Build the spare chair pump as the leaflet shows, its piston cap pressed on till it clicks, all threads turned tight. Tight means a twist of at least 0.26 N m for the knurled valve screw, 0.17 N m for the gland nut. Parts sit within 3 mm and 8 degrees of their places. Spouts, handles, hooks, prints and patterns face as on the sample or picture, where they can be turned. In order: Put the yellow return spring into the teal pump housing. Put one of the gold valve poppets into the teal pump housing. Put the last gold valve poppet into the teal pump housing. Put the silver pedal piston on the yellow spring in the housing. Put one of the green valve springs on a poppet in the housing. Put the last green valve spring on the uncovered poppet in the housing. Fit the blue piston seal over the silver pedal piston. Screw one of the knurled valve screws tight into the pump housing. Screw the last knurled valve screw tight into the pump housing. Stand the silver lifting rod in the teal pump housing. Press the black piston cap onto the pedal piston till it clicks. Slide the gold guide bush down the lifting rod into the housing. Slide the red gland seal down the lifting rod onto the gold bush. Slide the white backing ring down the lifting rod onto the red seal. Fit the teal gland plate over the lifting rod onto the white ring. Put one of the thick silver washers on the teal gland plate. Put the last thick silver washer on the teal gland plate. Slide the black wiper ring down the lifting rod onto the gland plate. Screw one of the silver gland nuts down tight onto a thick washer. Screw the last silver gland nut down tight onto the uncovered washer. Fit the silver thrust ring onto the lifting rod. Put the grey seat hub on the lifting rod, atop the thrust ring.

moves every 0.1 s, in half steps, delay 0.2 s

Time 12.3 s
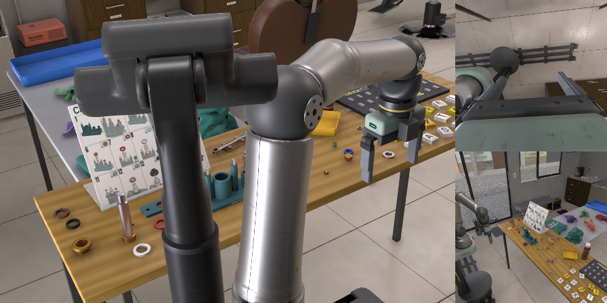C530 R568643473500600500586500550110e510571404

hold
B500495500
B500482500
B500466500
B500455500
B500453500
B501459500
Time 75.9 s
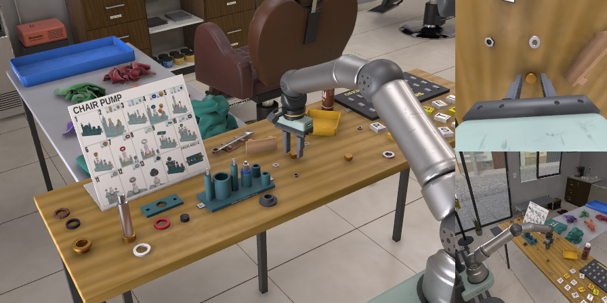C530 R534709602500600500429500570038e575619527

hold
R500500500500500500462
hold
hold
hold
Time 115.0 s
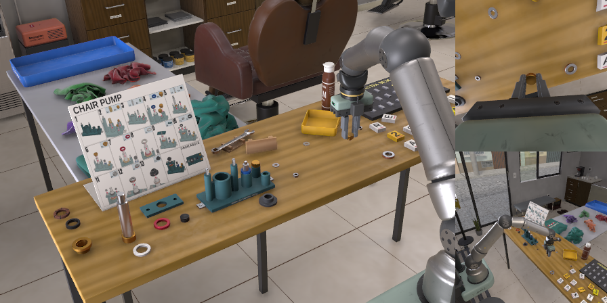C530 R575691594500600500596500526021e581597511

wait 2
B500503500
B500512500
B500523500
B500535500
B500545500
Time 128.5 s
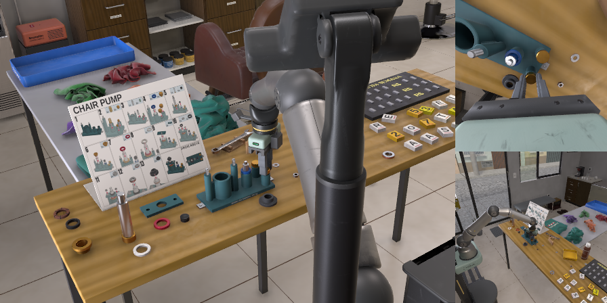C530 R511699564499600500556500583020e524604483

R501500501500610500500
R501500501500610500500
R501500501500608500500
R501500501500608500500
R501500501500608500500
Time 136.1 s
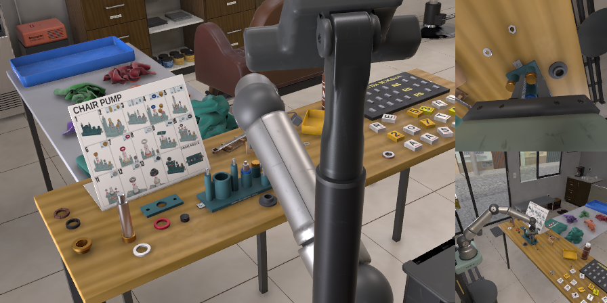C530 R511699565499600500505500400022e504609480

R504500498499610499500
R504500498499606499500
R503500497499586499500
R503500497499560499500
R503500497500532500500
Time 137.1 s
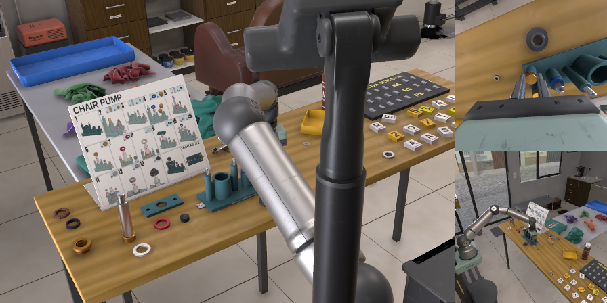C530 R511699565500600501404500471022e495615479

hold
hold
hold
hold
hold
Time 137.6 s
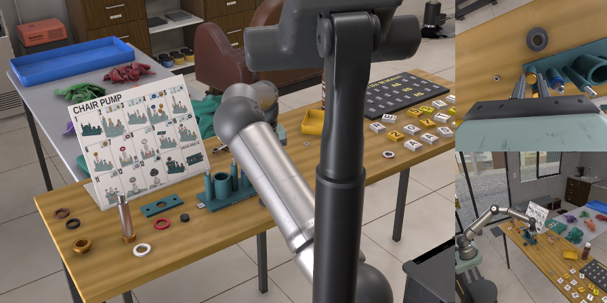C530 R511699565500600501404500471022e495615479

R500500500497496500500
R500500500499476499500
R500502500500452500500e504496501
R499500499500424500500
R500500500500402500500
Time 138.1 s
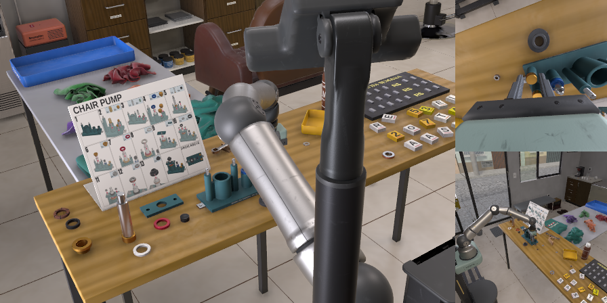C530 R511699565500600500407500463033e496615479

R500500500500394500500
R500500500500392500500
R500500500500390500500
R503500500500390500500
R500500500500392500500
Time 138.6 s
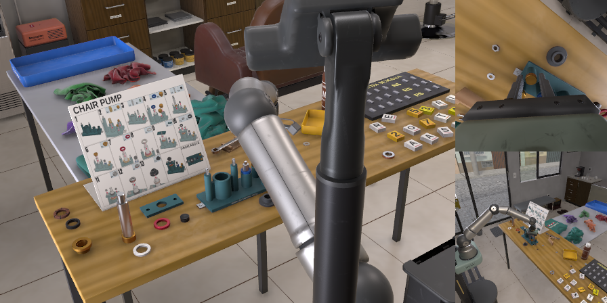C530 R511699565500600500470500405033e501611480

R499500499500392500500
R500500500500392500500
R500500500500392500500
R500500500500392500500e523494505
R500498500500392500500
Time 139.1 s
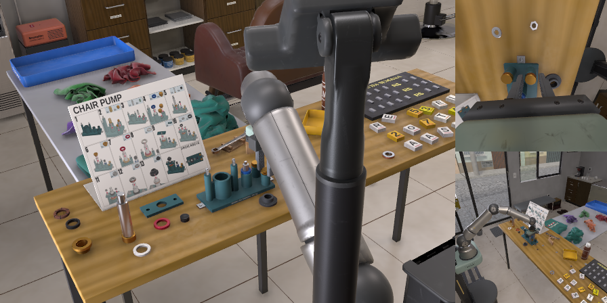C530 R511699564500600500567500426033e510606480

R500500500500392500500
R501500501500392500500
R500500500500390500500
R500500500500390500500
R500500500500392500500
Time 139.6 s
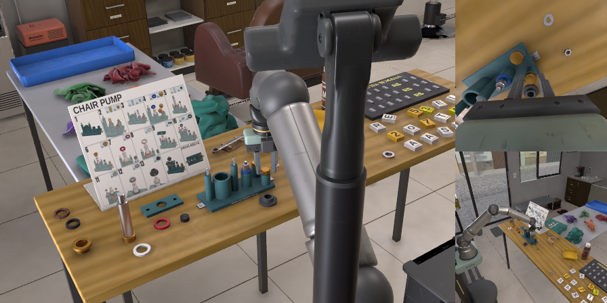C530 R511699565500600500598500520033e517604482

R500500500500392500500
R500500500500392500500
R500500500500396500500
R500500500500414500500
R500500500500438500500
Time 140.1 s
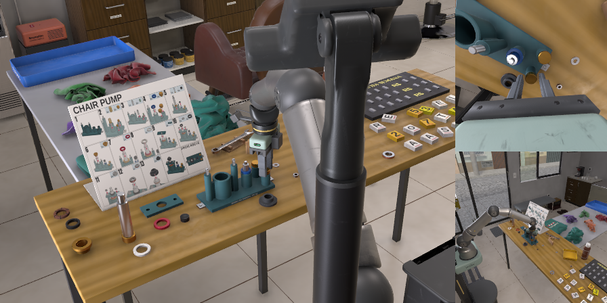C530 R511699565500600500532500595033e526604483

R500500500500468500500
R500500500500490500500
hold
R500500500500500500467
hold
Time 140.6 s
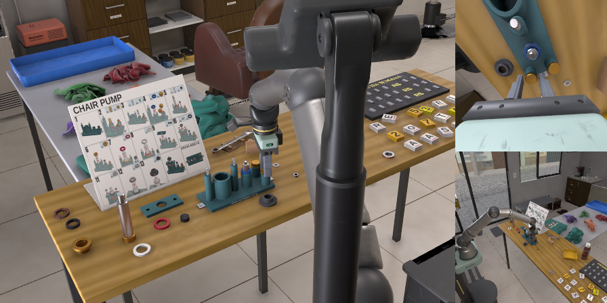C530 R511699565500600500484500599033e529604484

hold
hold
R500500500500506500500
R500500500500524500500
R500500500500548500500
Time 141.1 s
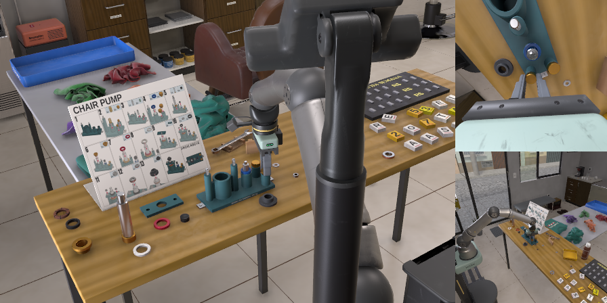C530 R511699565500600500484500599021e529604484

R500500500500576500500
R500500500500598500500
R500500500500606500500
R500500500500608500500
R500500500500610500500e463504492
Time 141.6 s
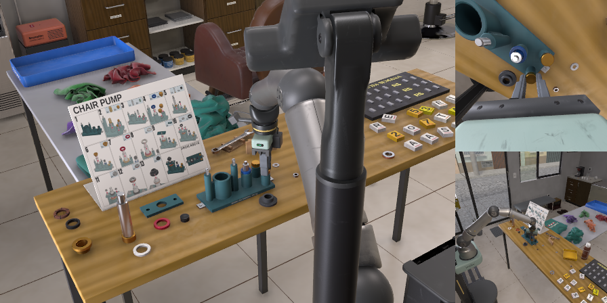C530 R511699564500600500539500592020e525604483

R500500500500608500500
R501500501500608500500
R501500501500608500500
R501500501500608500500
R501500501500608500500
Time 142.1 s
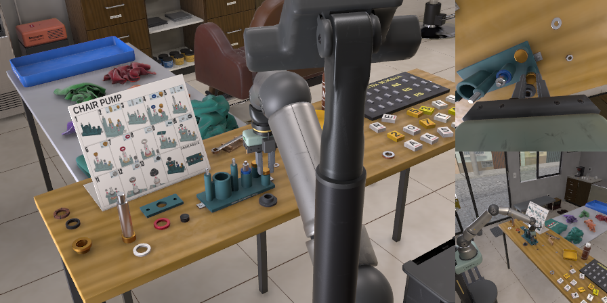C530 R511699564500600500599500514020e516605481

R501500501500610500500
R503500500500610500500
R503500500500608500500
R503500500500608500500
R503500500500608500500
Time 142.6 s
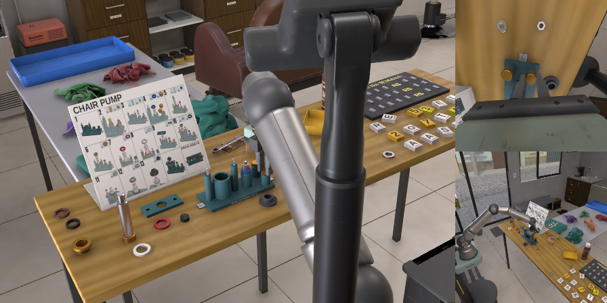C530 R511699564500600500562501422020e509607480

R503500500499610499500
R504500498499610499500
R504500498500608500500e467518497
R504500498499608499500
R504500498499606499500
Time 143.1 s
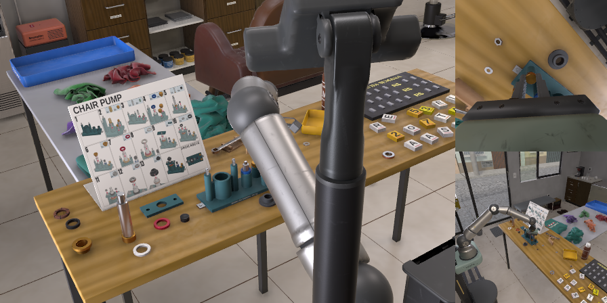C530 R511700565499600500464500407020e501611480

R503500497499586499500
R503500497499562499500
R503500497500534500500
hold
hold
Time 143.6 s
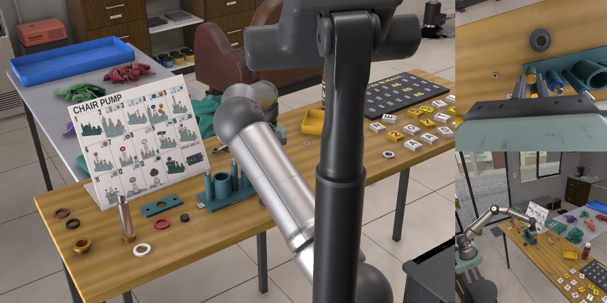C530 R511700565500600501406500466020e495615479

R503500497497498500512
hold
hold
hold
R500500500500496500500
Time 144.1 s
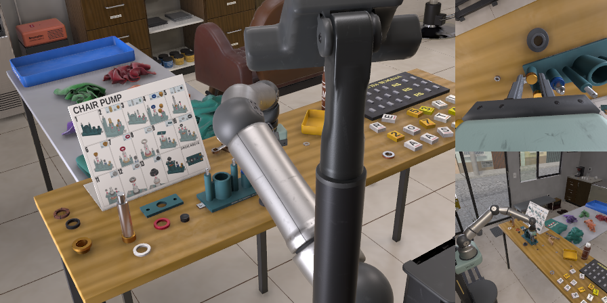C530 R511699565499600500404500471032e495615479

R500500500500478500500
R500500500500454500500
R500500500500428500500
R500500500500406500500
R500500500500398500500
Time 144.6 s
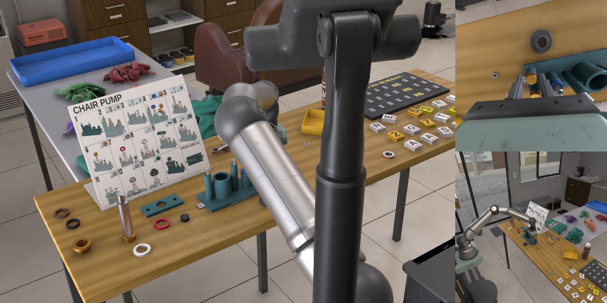C530 R511699565499600500411500454032e496614479

R500500500500396500500
R500500500500396500500
R500500500500396500500e520488502
R500500500500396500500
R499500499500394500500
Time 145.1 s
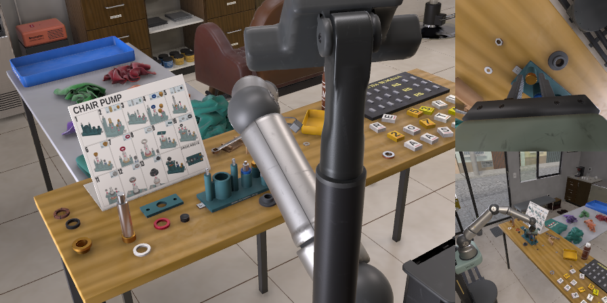C530 R511700565500600500486500401032e503610480

R501500499500396500500
R500500500500396500500
R500500500500396500500
R501500501500396500500
R500500500500396500500
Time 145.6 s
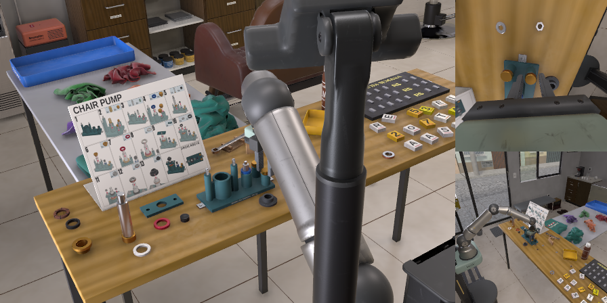C530 R511700564500600500576500435032e510606481

R500500500500396500500
R500500500500396500500
R500500500500396500500
R500500500500396500500
R500500500500396500500
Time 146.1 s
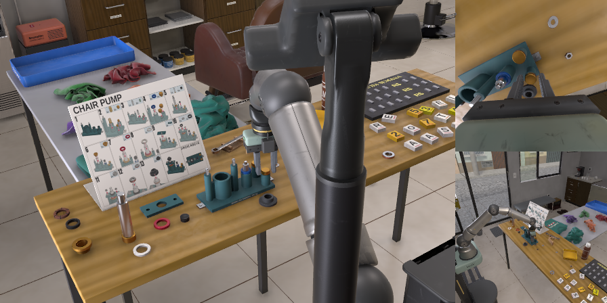C530 R511700565500600500596500528032e518604482

R500500500500396500500e521500504
R500498500500396500500
R500500500500396500500
R500500500500396500500
R500500500500396500500
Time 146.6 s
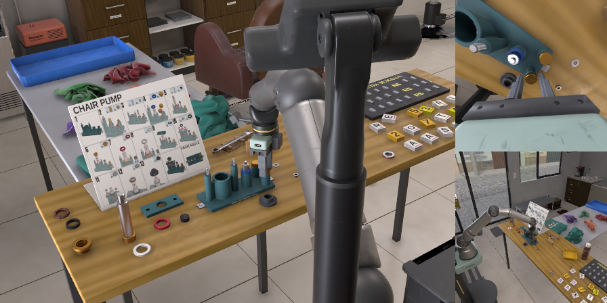C530 R511700564500600500529500596032e525604483

R500500500500396500500
R500500500500396500500
R500500500500400500500
R500500500500418500500
R500500500500442500500
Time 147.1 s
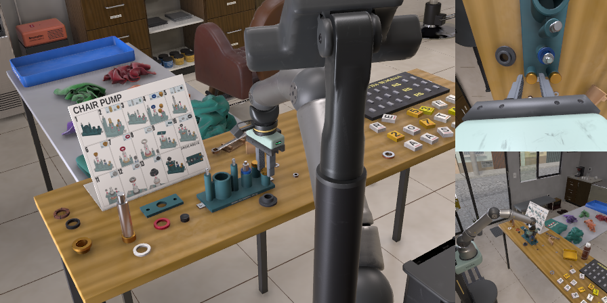C530 R511700565500600500435500576032e533604485

R500500500500470500500
R501500499500490500500
R500502500
R500500500500500500468
R500500500
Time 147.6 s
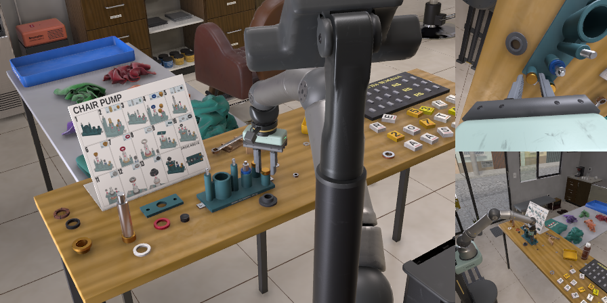C530 R511699564500600500408500538032e537605485

hold
hold
R501500499500506500500
R501500499500524500500
R501500499500546500500
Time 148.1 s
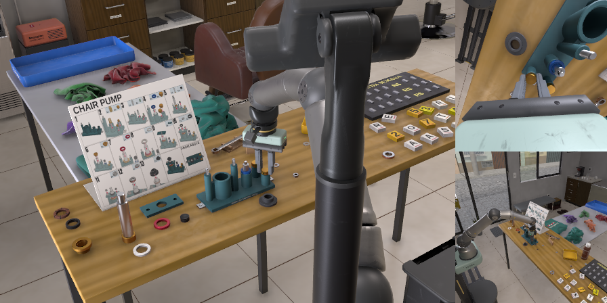C530 R511700565500600500408500538021e537605486

R501500499500574500500
R501500499500598500500
R501500499500608500500
R501500499500608500500
R501500499500608500500
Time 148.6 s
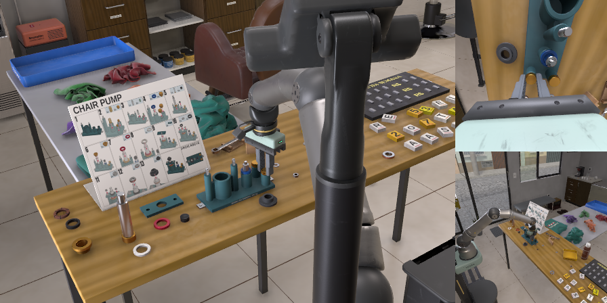C530 R511700565500600500440500580021e533604485

R501500499500608500500
R501500499500608500500
R501500499500608500500
R501500499500608500500e464502494
R501500499500608500500
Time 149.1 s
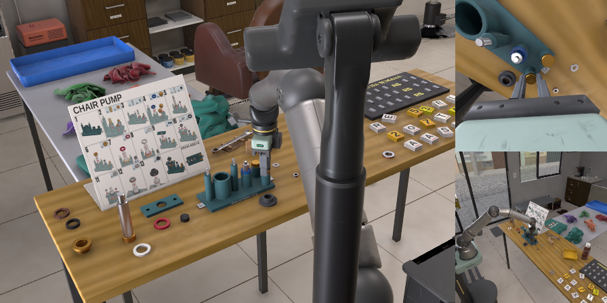C530 R511700565500600500537500593021e525604483

R501500499499608499500
R501500499499608501500
R501500499500608500500
R501500499500608500500
R501500499499608501500
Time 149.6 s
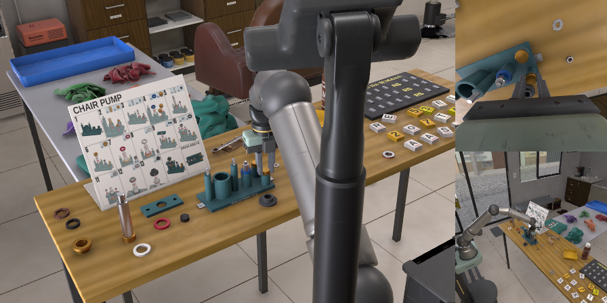C530 R511700565500600501599500517021e517605482

R503500500497608500500
R503502500499610499500
R503502500501610499500
R501502499500610500500
R501504499499608499500
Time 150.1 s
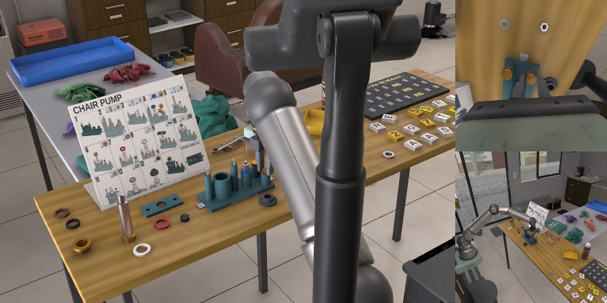C530 R511699565499600500567500426022e510607481

R501504499499588499500e469518498
R500506500500564500500
R500506500500542500500
R500506500500528500500
R500506500500518500500
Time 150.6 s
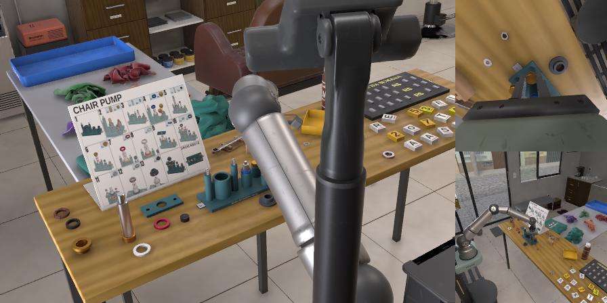C530 R511699565500600500490500401021e503610480

R500506500500510500500
hold
hold
R500506500500518500500
R500506500500534500500
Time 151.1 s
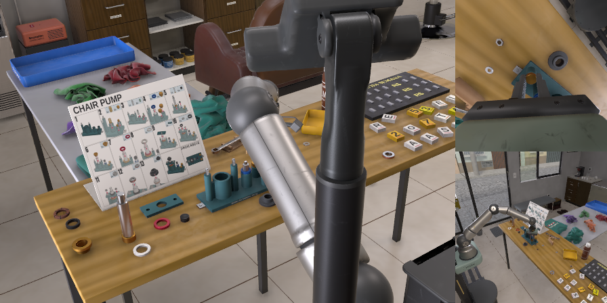C530 R511699565500600501475501403021e502610479

R499506501499540499500
R499506501499540499500
R500508500500532500500
R500508500501524501500
R500508500500516500500
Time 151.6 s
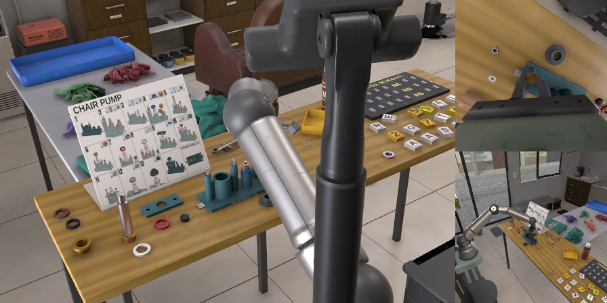C530 R511699564500600500451500413021e500612479

R500508500499510499500
hold
hold
R500504500500502500500
R501500501500502500512
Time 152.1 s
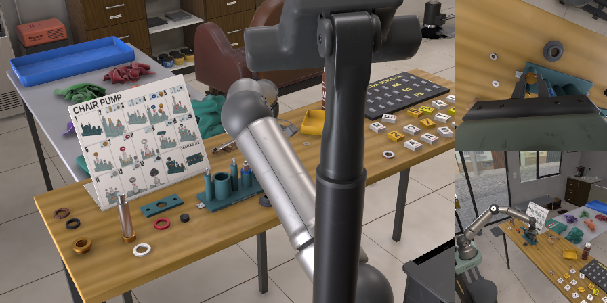C530 R511699564500600500441500419021e499612479

hold
R500498500
R499488499
R496474499500498500500
R481458491500490500500
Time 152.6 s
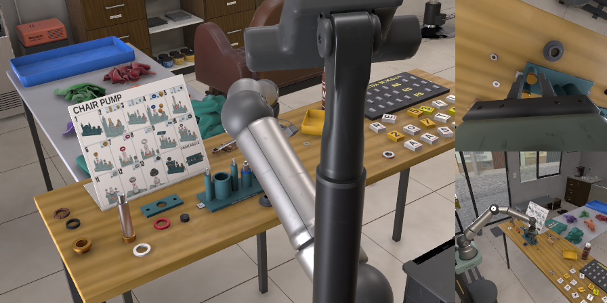C530 R511698564500600500440500420033e499612479

R464446480500482500500
R448442470500472500500
R437444462500464500503
R431450459500462500500
R430454461500462500500
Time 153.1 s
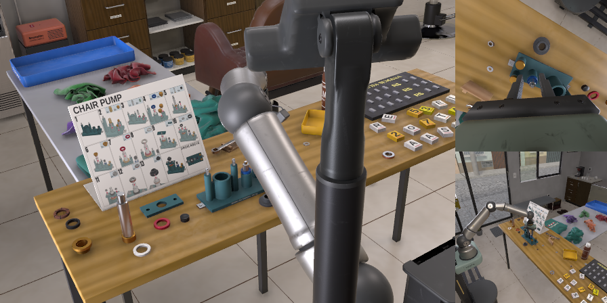C530 R502685559500600500455500411033e498605473

R430460461500462500500
R428464459500462500503
R430466458500462500500
R430470461499462499500
R430474461499462499500e485490472
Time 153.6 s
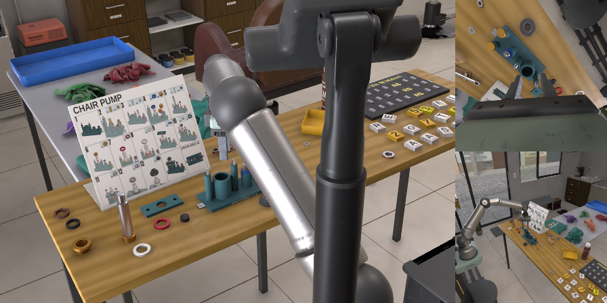C530 R483674548500600501490501401039e495597461

R430478461499462501500e485492472
R431482459499462501500
R430486461500462500503
R430490461500462500500
R428492459500462500500
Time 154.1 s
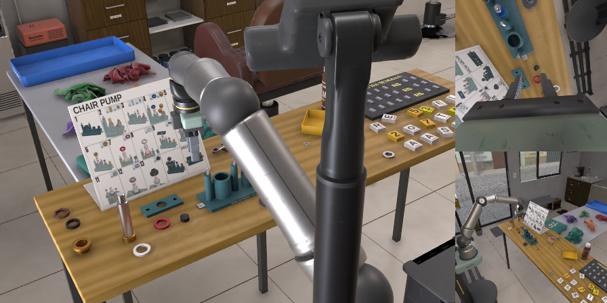C530 R463667537500600500527500404040e492594453

R430496461500462500500
R430502461500462500500
R430504461500462500500
R431504459500462500500
R431506459499462501500
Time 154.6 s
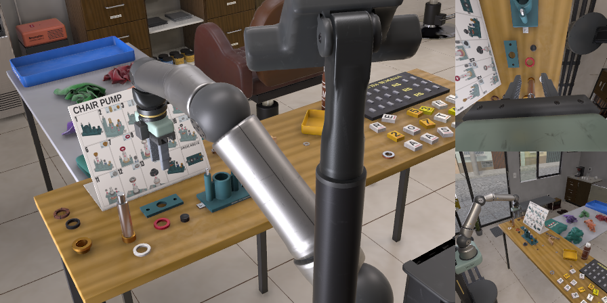C530 R443666527500600500560500420042e488594448

R433510461499464501500
R438512466500468500500
R448512470500472500500
R466514481500482500500
R480514489500490500500
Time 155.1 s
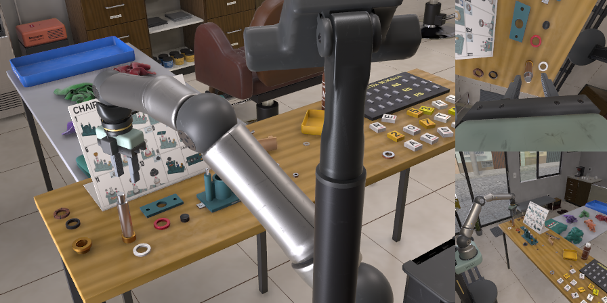C530 R425668516500600500583500444042e482598446

R491508495
hold
hold
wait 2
R500510500
R500520500500498500500
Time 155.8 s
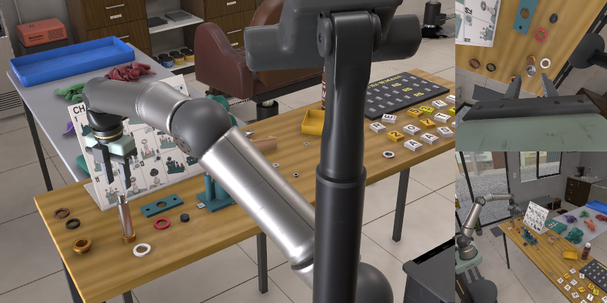C530 R421671514500600500587500450042e480600446

R499532501
R500540500
R500542500
R499536499
R500536500
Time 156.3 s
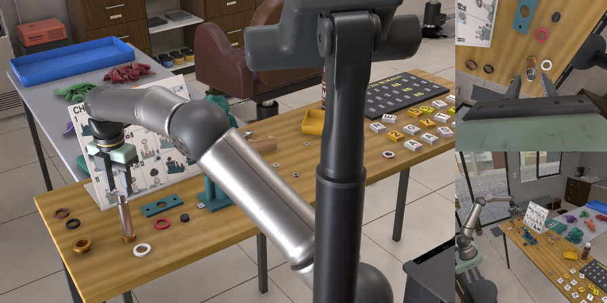C530 R421677514500600500587500451042e479601446

R500536500500500500497
R500530500
R500522500
R500512500
hold
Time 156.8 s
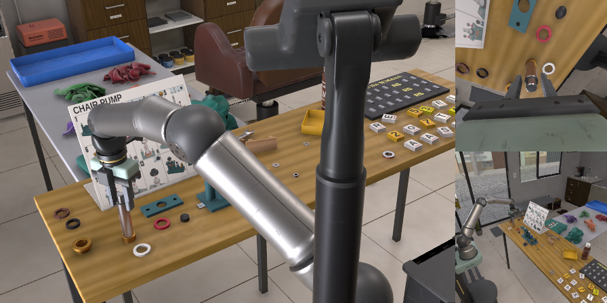C530 R421687514500600500587500451039e477603447

hold
hold
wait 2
R500500500500500500461
hold
hold
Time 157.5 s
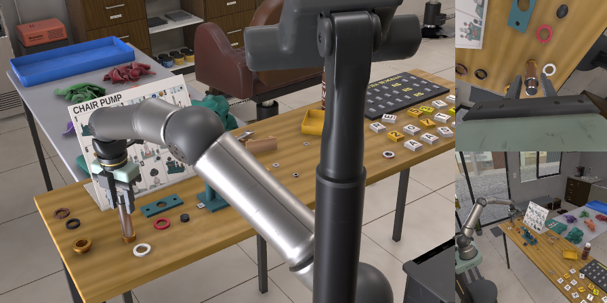C530 R421688514500600500587500451039e477604447

hold
R501494501
R503484503
R513470510
R530454520
R549442533
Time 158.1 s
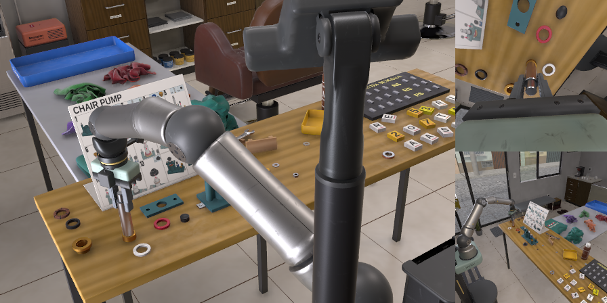C530 R422687514500600500587500451027e477603448

R563438544e531476508
R573438551
R575442552
R576444553
R576446553
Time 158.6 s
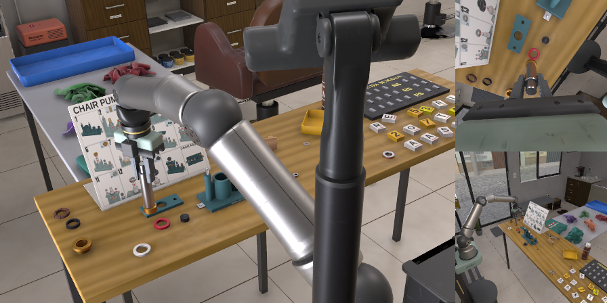C530 R438673525500600500587500451027e484598450

R578446552
R578446552
R578450555
R579456556
R582476556
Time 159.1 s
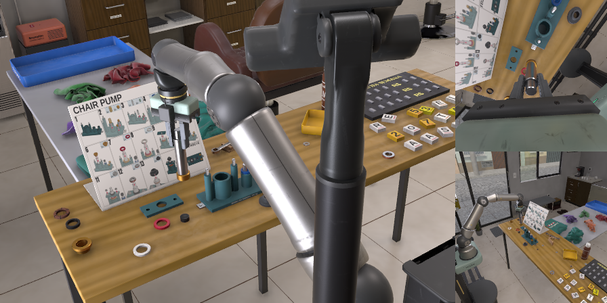C530 R459659540500600500587500451027e494594456

R581502555
R565528545
R537548527
R516550510
R504536501
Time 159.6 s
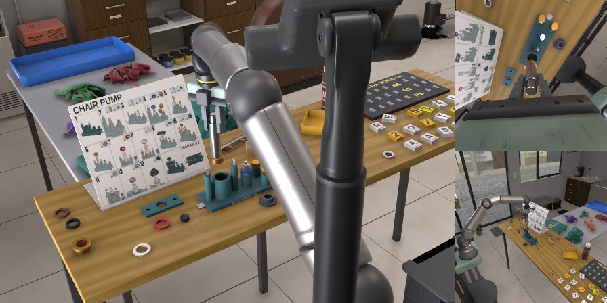C530 R479659554500600500587500451027e502596465

R501516499
hold
hold
R500496500
hold
hold
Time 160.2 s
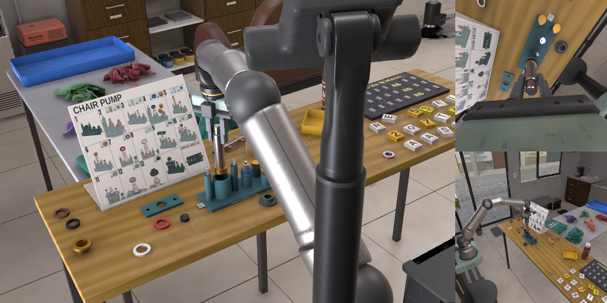C530 R480667554500600500587500451027e502597467

hold
R500502497
R501510496
R501516496
R501516499
R500520500
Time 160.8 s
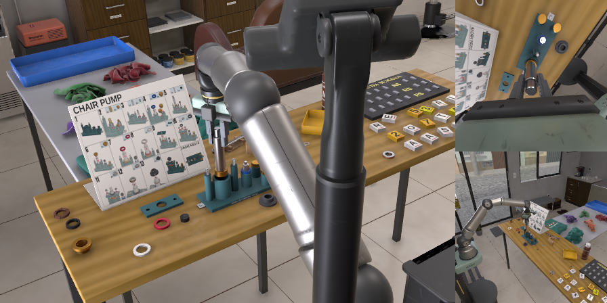C530 R480669554500600500587500451027e502598467

R500526500
R500536500
R500542497e487510505
R500538500
R500528500
